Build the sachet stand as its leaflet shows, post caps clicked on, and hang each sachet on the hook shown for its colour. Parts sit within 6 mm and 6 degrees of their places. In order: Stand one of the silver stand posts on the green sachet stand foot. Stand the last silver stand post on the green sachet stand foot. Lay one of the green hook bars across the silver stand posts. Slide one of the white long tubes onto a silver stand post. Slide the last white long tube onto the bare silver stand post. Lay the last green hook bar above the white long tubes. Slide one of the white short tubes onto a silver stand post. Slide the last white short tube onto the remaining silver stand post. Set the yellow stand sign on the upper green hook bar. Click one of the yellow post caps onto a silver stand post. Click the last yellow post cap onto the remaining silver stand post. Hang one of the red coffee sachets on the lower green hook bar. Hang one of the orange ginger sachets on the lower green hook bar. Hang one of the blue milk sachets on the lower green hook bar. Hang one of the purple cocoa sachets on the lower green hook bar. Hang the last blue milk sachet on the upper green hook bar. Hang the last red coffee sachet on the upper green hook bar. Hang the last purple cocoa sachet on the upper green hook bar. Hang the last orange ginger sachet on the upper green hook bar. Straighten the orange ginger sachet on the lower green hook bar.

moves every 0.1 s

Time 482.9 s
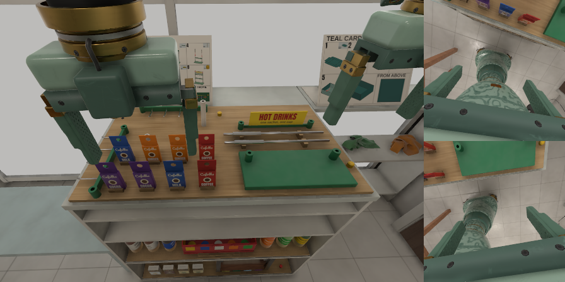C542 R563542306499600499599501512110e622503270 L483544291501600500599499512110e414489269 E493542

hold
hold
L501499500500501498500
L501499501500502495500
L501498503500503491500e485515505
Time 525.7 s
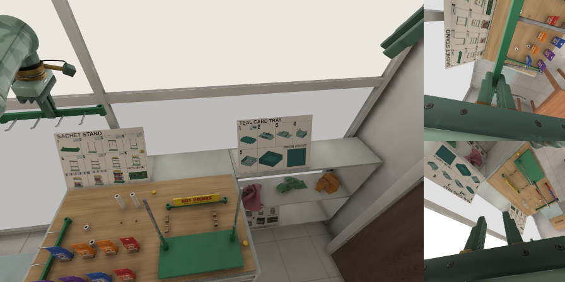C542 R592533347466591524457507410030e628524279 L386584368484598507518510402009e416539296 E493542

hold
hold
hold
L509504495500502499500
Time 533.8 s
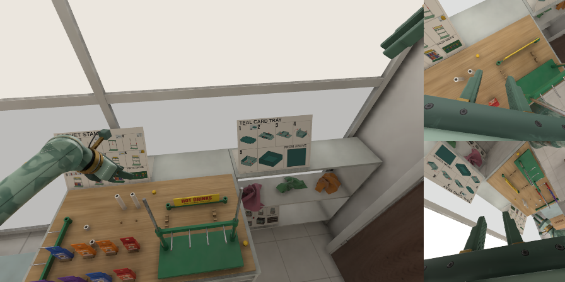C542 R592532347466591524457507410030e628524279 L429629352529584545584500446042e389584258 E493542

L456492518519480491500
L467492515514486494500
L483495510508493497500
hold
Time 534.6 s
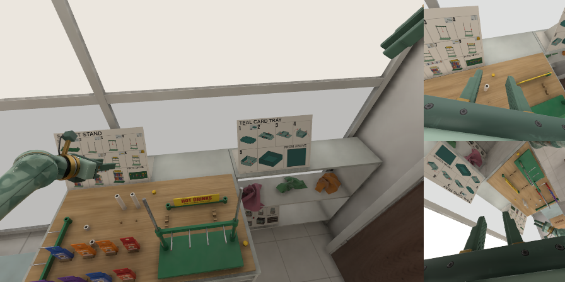C542 R592532347466591524457507410030e628524279 L414626358524570567594500466042e386586250 E493542

R500502500 L501503500
R500507500e500507501 L501507500e500507501
R501512500e499513501 L500512500e499513500
R500517500e499518501 L500517499e498518501
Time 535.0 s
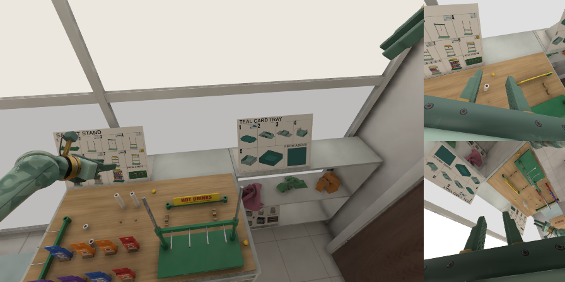C542 R593533347466591524457507410030e628525279 L415626358524570567594500466042e386586250 E493542

R500521500e500521500 L500521500e498520500
R500526499e501524500 L500526500e499522500
R500528499e502526499 L500528500e500523500
R500526500e501525500 L500526499e500523500
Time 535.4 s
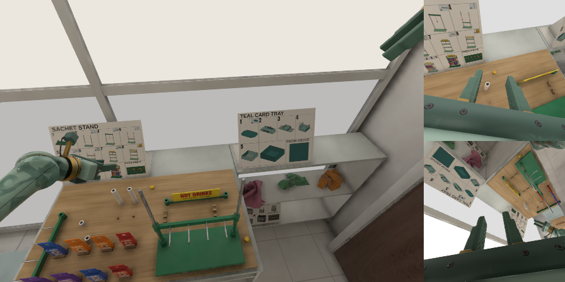C542 R593534347466591524457507410030e628525278 L415627358524570567594500466042e386586250 E493542

R500523500e500523501 L500523499e500522500
R500522499e500522500 L500521499e499521500
R500522499e500522500 L500522500e499521501
R500522499e500523501 L500523500e499522501
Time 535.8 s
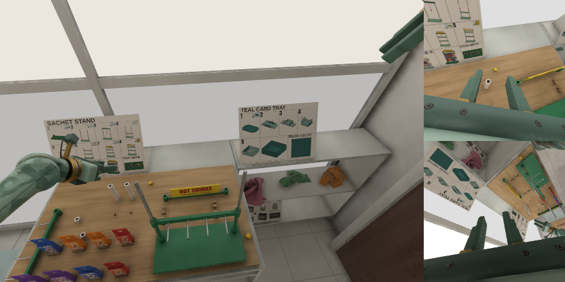C542 R593534346466591524457507410030e629525278 L415628357524570567594500466042e386586249 E493542

R500521500e500522501 L500521500e499521501
R500522500e500521501 L500521499e499521500
R500520499e500521501 L499520499e499520500
R500519499e500520501 L500520499e498520501
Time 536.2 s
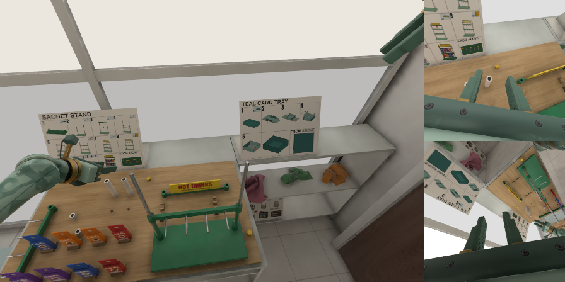C542 R593534346466591524457507410030e629526277 L415628356524570567594500466042e385585249 E493542

R500520499e500521501 L500520500e498520501
R500522500e500522501 L500522500e499521501
R500522500e500522502 L500522500e499521501
R500521500e500522502 L500521499e498521501
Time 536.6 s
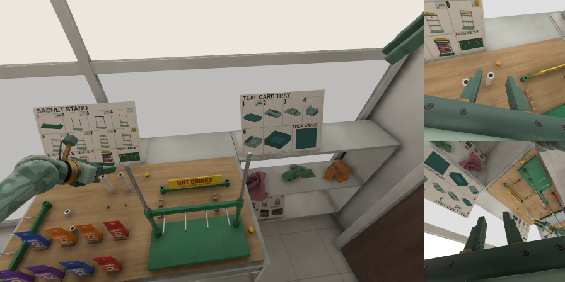C542 R593534345466591524457507410030e629526277 L415628356524570567594500466042e385585248 E493542

R500521499e500523502 L500521499e498521501
R500521499e500522502 L500521500e498521501
R500522500e500522502 L500521500e498521501
R500522500e500522502 L500521500e498521501
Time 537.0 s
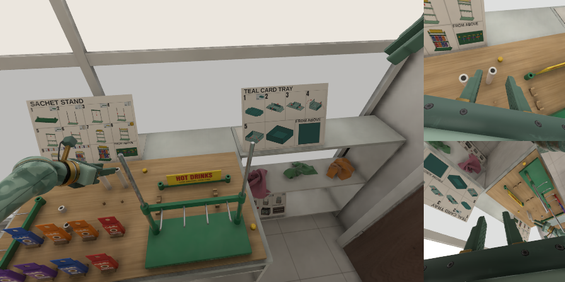C542 R593534343466591524457507410030e630526276 L415627354524570567594500466042e384584247 E493542

R500520499e500522502 L500520500e498520501
R500517499e500520502 L500517499e497519501
R500513499e499517503 L500513499e496516501
R500508499e499511502 L500507499e497510501
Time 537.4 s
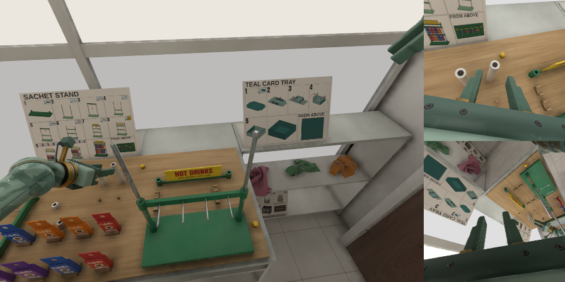C542 R593533342466591524457507410030e630526275 L415626352524570567594500466042e383583245 E493542

R500502499
hold
hold
hold
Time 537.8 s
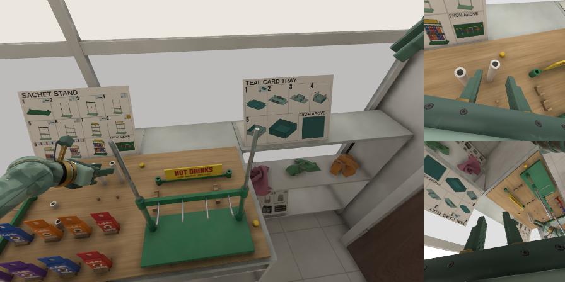C542 R593532341466591524457507410030e630525275 L415625352524570567594500466042e382583245 E493542

hold
L502512508
L504522516499500500500
L506524520
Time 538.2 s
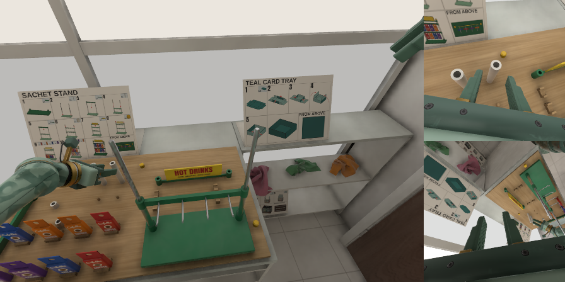C542 R593532341466591524457507410030e630526275 L416630355524570567594500466042e385585248 E493542

L506519519
L505514513500500500500
L503509509500500500460
L502505504500500500460
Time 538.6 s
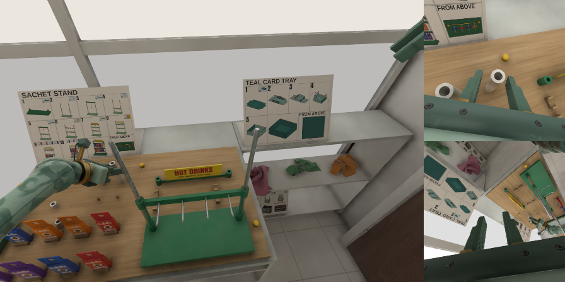C542 R593532341466591524457507410030e630526275 L418636361525571566594499466031e391588254 E493542

L501502501500500500469
hold
L500498500
L500489500
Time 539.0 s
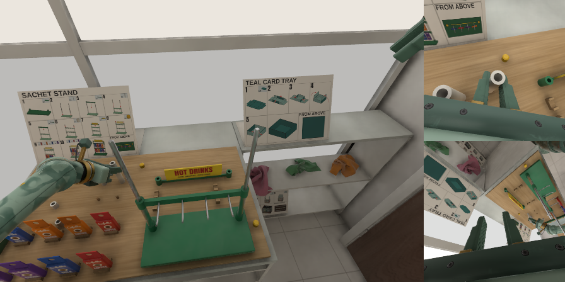C542 R593532341466591524457507410030e630525275 L418636362525571566594499466017e391589254 E493542

L500476500
L502466497
L506460493
L514456487499501500500
